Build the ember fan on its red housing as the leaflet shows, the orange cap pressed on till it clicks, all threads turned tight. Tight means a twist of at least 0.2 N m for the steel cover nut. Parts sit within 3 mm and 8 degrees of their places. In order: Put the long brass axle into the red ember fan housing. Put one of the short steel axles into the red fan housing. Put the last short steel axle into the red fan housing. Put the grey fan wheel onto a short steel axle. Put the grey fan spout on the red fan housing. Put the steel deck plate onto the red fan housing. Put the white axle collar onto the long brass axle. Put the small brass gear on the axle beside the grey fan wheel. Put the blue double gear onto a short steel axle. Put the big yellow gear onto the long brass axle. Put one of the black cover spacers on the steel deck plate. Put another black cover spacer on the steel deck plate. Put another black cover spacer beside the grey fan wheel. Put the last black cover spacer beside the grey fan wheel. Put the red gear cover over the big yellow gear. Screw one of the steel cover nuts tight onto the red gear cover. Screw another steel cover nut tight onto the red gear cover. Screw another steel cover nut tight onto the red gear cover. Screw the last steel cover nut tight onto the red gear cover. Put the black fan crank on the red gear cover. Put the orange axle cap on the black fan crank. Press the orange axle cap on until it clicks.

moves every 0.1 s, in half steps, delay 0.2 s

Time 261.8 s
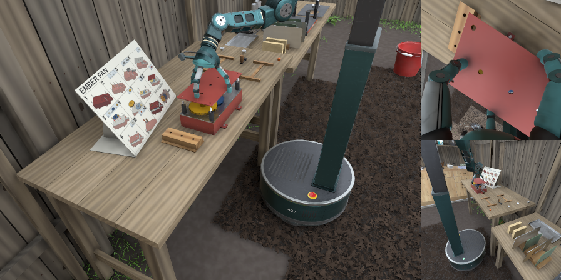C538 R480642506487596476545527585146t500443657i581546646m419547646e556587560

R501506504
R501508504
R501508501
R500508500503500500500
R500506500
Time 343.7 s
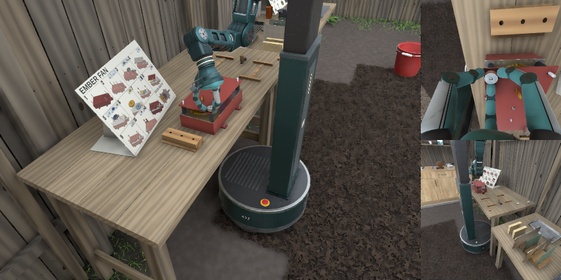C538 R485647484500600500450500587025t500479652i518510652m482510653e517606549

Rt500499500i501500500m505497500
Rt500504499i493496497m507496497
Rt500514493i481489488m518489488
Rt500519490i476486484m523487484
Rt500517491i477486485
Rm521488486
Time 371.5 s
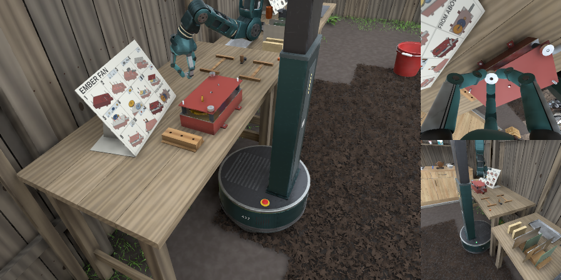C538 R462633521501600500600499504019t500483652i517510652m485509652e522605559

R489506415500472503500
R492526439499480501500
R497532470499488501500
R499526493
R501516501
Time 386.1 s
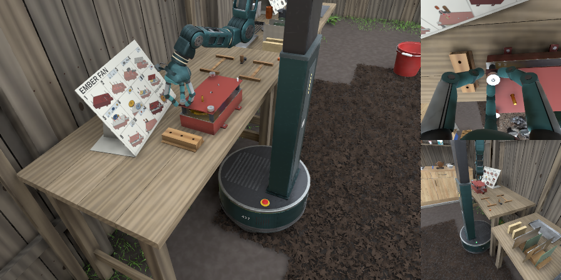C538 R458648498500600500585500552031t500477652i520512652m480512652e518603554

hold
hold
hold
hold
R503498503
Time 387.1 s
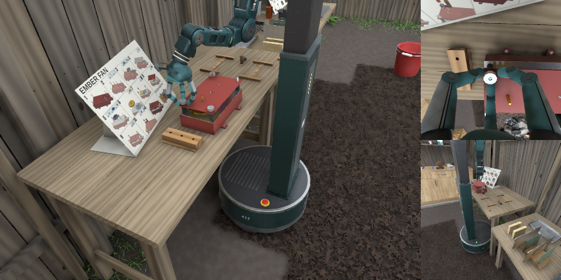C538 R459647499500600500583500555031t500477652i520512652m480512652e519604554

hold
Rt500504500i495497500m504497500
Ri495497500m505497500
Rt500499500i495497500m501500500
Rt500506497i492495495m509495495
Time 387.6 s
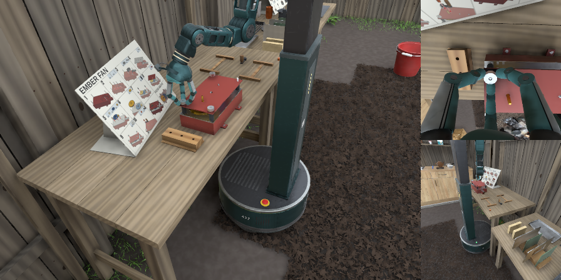C538 R459647499500600500583500555022t500480652i516509653m483510653e519603554

R500500500t500517492i480488487m521488487
Rt500520490i477487484m524486484
hold
Rt500519490i477487484m523486484
Rt500522489i475485482m526485482
Rt500524487i472483479m529483479
Rt500525485i471483477m530482477
R499498499500520500500
R499498499500552500500m529482478
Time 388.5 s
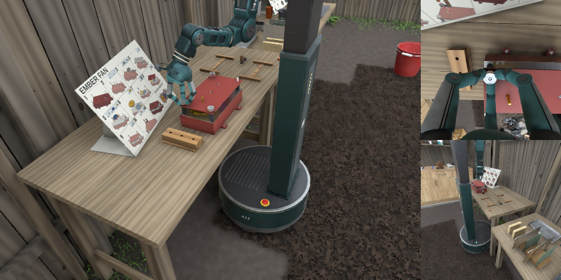C538 R459648499500600500583500555018t500481652i514508652m485508652e519604554

R499498499500574500500
R499498499500582500500
R500498500500582500500
R500498500500582500500
R501498501500582500500
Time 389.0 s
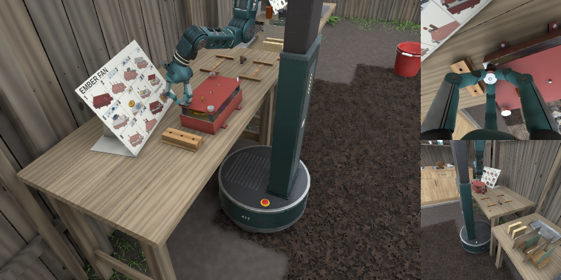C538 R459648498500600500600500505018t500482651i514508652m485509652e517602549

R503498503501582499500t500523487i469481476
R504498502500564500500
R501498499500532500500
hold
hold
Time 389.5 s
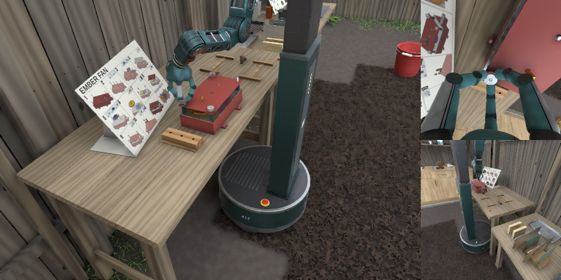C538 R459647499500600499584500445018t500483651i514508651m484509652e513599542

R499498499500524500500i471483477m532481476
R499498499500548500500
R499500499500558500500
R499500501501556499500i472483479m530482477
R498500504501538499500m528483478
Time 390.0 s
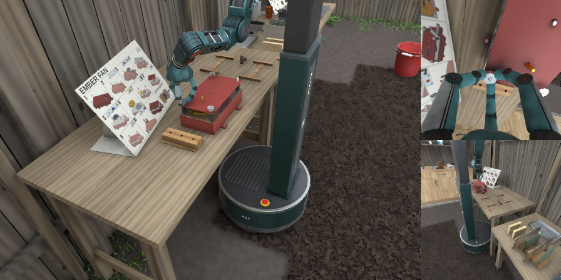C538 R459647498500600499570500428018t500481652i514508651m486508652e510597538

hold
Ri470482477
hold
Rt500518490i475485484m522487485
Rt500506497i491495496m508495496
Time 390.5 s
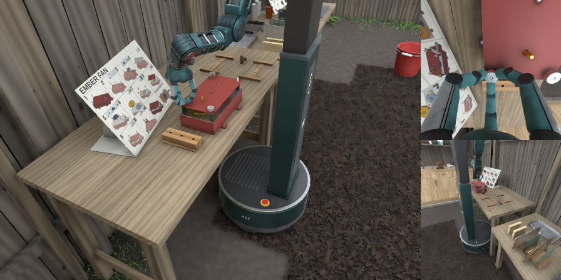C538 R458647498500600500553500415018t500483651i516509652m486508651e508595536

Rt500499500i500500501m499500500
Rt500499500i501500500
Rt500499500i501501500m499501500
Rt500498499i502501499m499500499
Rt500497499i503502499m498501499
Rt500497500
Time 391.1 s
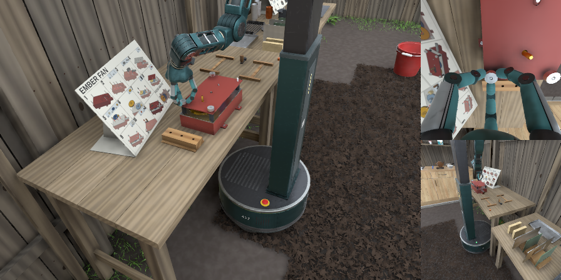C538 R459647498500600500553500415024t500480652i518510652m483510652e508595536

R501498501i503501500m497502499
R501490501499498501500t500493501i506504501m492505501
R499480499497496503500t500493501
R488466490496496504500i505503501
R474456478494496503500
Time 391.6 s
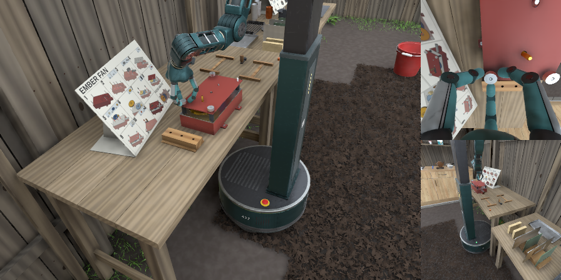C538 R459646499500600500553500415036t500473652i523513652m478513651e509595536

R455448466496500501500t500499500
R441444457496504501500
R434438452493506501500
R434434452487506504500
R437434455481506509500
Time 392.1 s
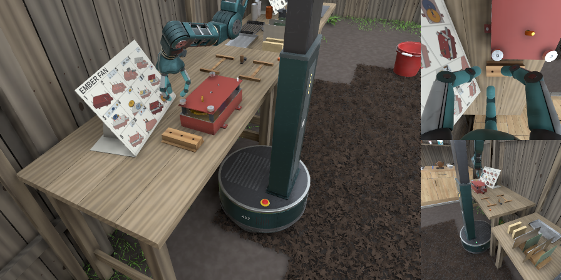C538 R448633491498600495553497415044t500470652i526515653m474515652e499586527

R442440458477506510500
R455454466477506510500
R467468476478504509500
R481482485484502507500
R488488492488502505500
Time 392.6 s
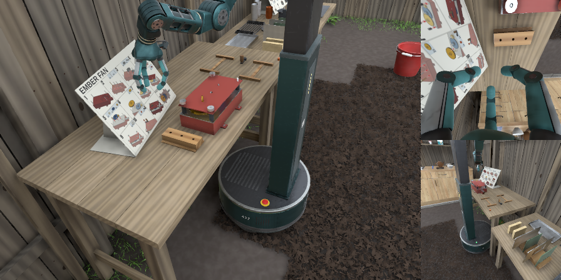C538 R433618479490597478549486414044t500470652i527515653m474515652e491578523

R494496497
hold
hold
hold
hold
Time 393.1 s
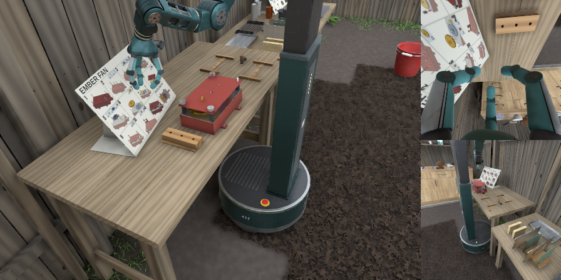C538 R431616477487595472549482415044t500470652i527515653m474515652e491579524

hold
R500500500
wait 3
B495500500
B488500500
B478500500
B469500500
R507498496 B460500501
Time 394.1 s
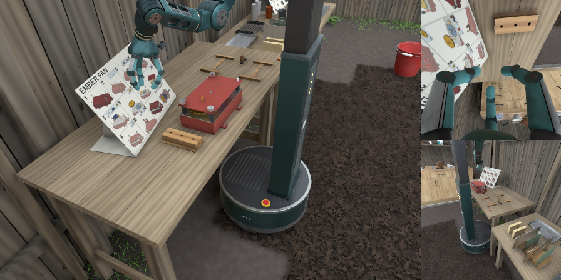C538 R433617476487595472549481415044t500470652i527515653m474515652e495579522

B453500501
B447500500
B441500500
B436500500
B433500500
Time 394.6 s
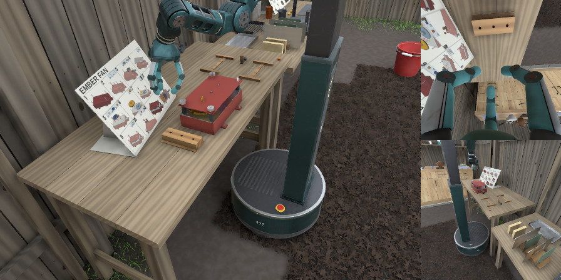C538 R454617465487595472549481415044t500470652i527515653m474515652e517579510

B430500500
B429500500
B429500499
B430500499
B432500499
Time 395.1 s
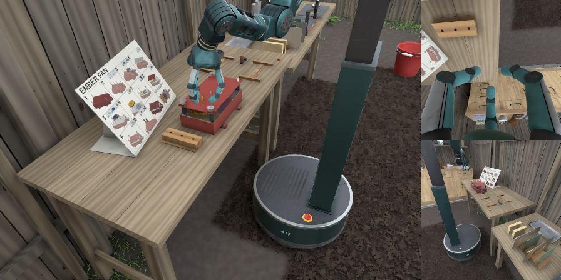C538 R487616448487595472549482415044t500470652i527515653m474515652e550579493

B436500500
B441500500
B446500500
B453500499
B461500499
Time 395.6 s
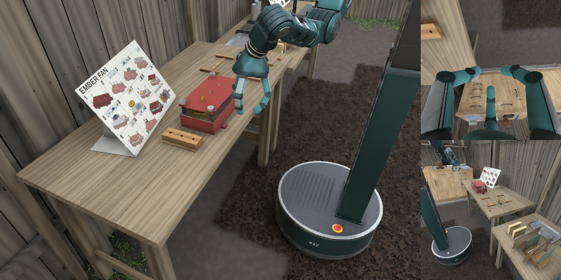C538 R517616432486595472549482415044t500470652i527515653m474515652e579579477

B469500500
B478500500
B487500500
hold
hold
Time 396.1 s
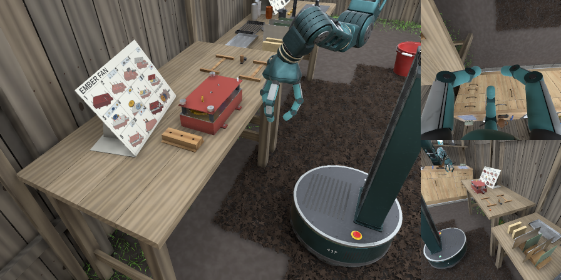C538 R533616424486595472549482415044t500470652i527515653m474515652e593579470

hold
hold
hold
hold
hold
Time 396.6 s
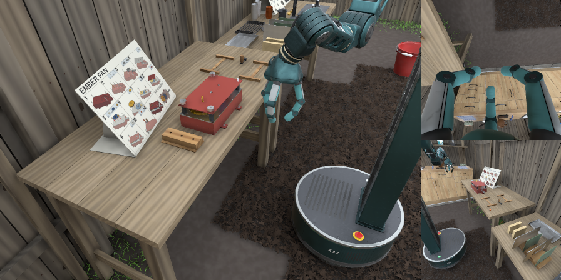C538 R532617424487595472549481415044t500470652i527515653m474515652e593579470

R499504501
R499512501e500510500
R499518501e500520500
R500524500e500528500
R501528499e500532500
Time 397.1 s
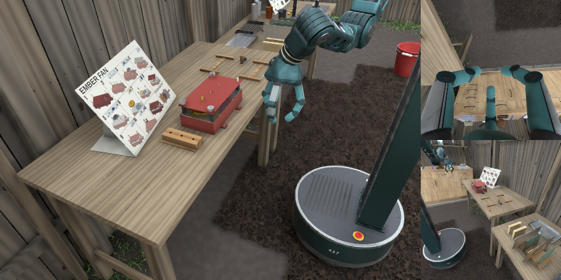C538 R533618424487595472549482415044t500470652i527515653m474515652e593581470

R501536499e500538500
R500542500e500542500
R499548501e501544501
R499554501e503544503
R500550500e501544501
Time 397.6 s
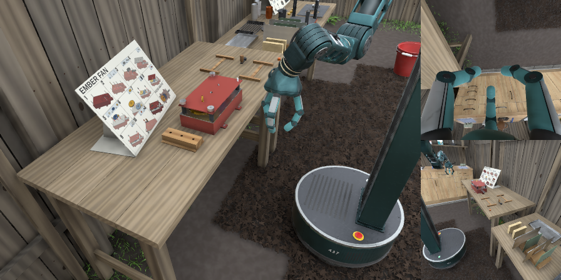C538 R533628424486595472549482415044t500470652i527515653m474515652e593591470

R500544500e500544500
R501540501e500544500
R501540501e500542500
R500542500e500542500
R500544500e500542500
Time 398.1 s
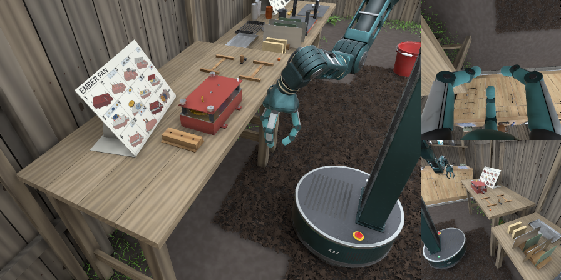C538 R533640424487595472549482415044t500470652i527515653m474515652e593603470

R500540500e500542500
R500540500e500542500
R500540500e500542500
R500544500e500542500
R500542500e500542500
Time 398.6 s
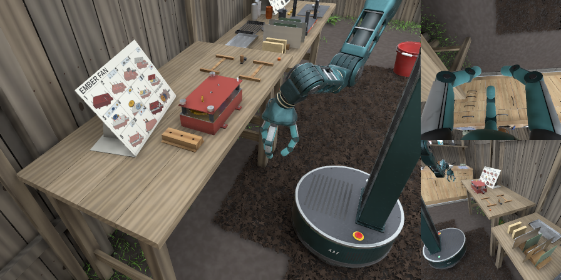C538 R533652424487595472549482415044t500470652i527515653m474515652e593614470

R500540500e500542500
R500538500e500542500
R500542500e500542500
R500544500e500542500
R500542500e500542500
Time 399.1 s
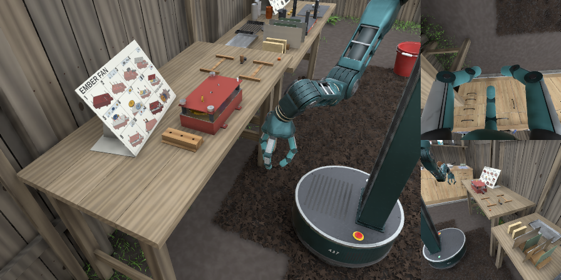C538 R533663424486595472549482415044t500470652i527515653m474515652e593625470

R501540501e500542500
R501540501e500542500
R500544500e500542500
R500542500e500542500
R500540500e500542500
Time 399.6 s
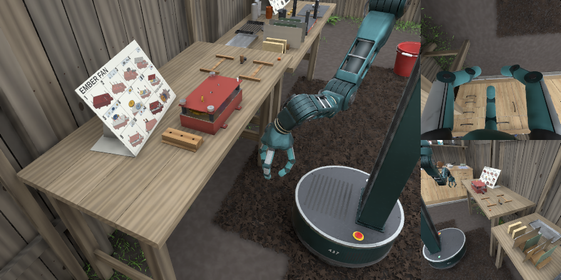C538 R533674424487595472549482415044t500470652i527515653m474515652e593636470

R500542500e500542500
R500542500e500542500
R500542500e500542500
R500542500e500542500
R500542500e500542500
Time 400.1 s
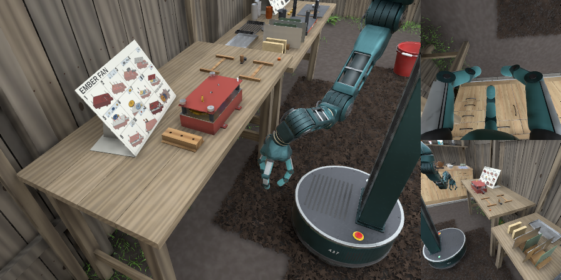C538 R533685424486595472549482415044t500470652i527515653m474515652e593647470

R500542500e500542500
R500540500e500542500
R500542500e500542500
R500540500e500542500
R501542501e500542500
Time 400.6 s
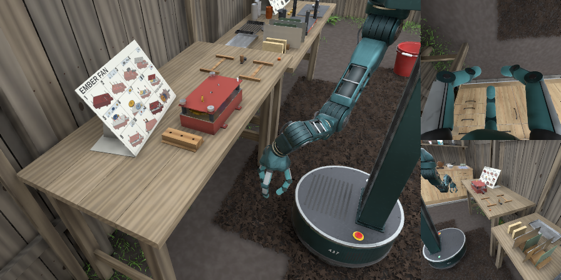C538 R533697424486595472549482415044t500470652i527515653m474515652e593659470

R501540501e500542500
R500542500e500542500
R500542500e500542500
R500540500e500540500
R500536500e500538500
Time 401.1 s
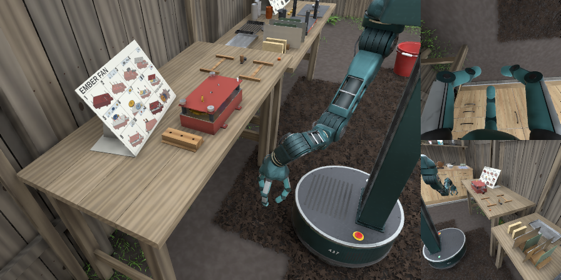C538 R533708424487595472549482415044t500470652i527515653m474515652e593670470

R500530500e499536499
R500522500e497532497
R500514500e499522499
R500508500
hold
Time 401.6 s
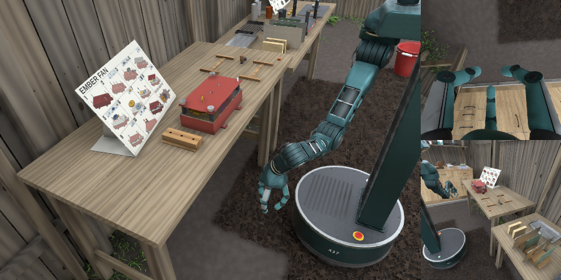C538 R533716424486595472549482415044t500470652i527515653m474515652e593679470

hold
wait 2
R500502500
R500506500e500508500
R500514500e500516500
R500522500e500522500
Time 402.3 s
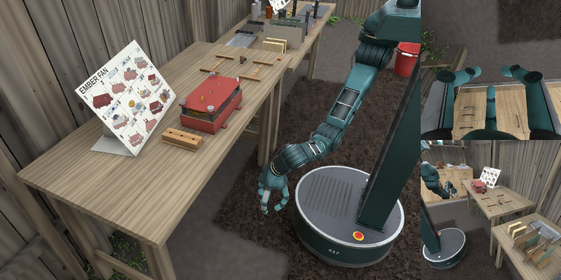C538 R533717424486595472549482415044t500470652i527515653m474515652e593679470

R500528500e500528500
R500534500e500536500
R500542500e500542500
R499548501e501544501
R500554500e503546503
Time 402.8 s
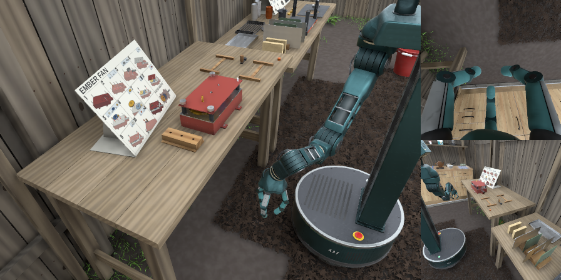C538 R533724424487595472549482415044t500470652i527515653m474515652e593687470

R500550500e501544501
R500544500e500544500
R500542500e500544500
R500542500e500544500
R500542500e500544500
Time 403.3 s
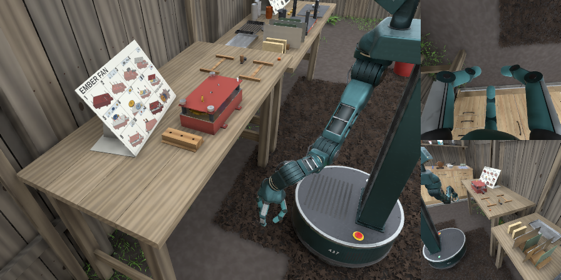C538 R533737424487595472549482415044t500470652i527515653m474515652e593699470

R500544500e500544500
R500544500e500544500
R501546501e501544501
R501542501e501542501
R500540500e500540500
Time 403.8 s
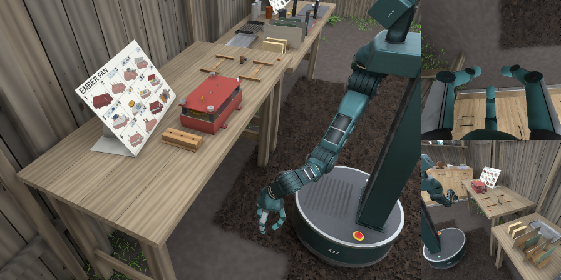C538 R533749424486595472549482415044t500470652i527515653m474515652e593711470

R500538500e499540499
R500540500e500542500
R500544500e500542500
R500544500e500542500
R500540500e500542500
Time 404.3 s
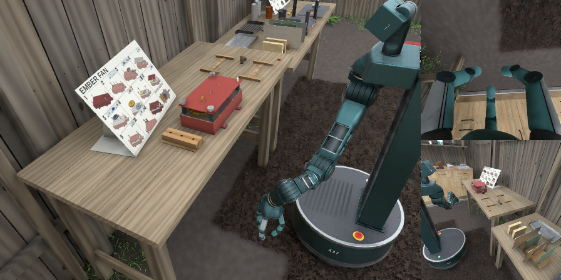C538 R533760424486595472549482415044t500470652i527515653m474515652e593722470

R500538500e499542499
R500542500e500542500
R500542500e500542500
R500542500e500542500
R500544500e500542500
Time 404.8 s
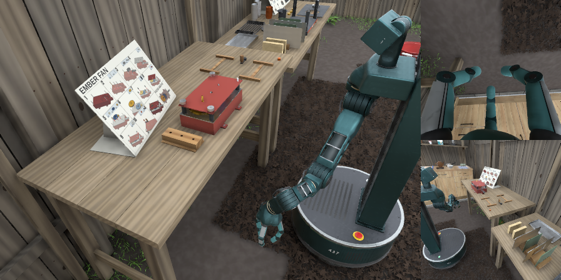C538 R533771424486595472549482415044t500470652i527515653m474515652e593733470

R500540500e500542500
R500540500e500542500
R500542500e500542500
R500544500e500542500
R500544500e500542500
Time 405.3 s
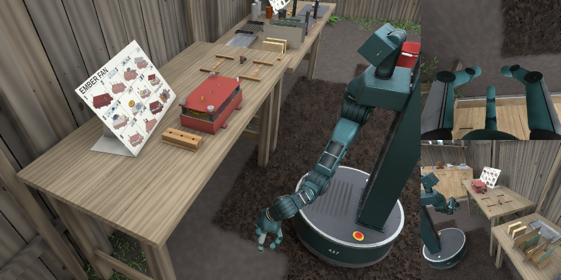C538 R533782424486595472549482415044t500470652i527515653m474515652e593744470

R500542500e500542500
R500540500e500542500
R501540501e500542500
R500538500e500542500
R500538500e500542500
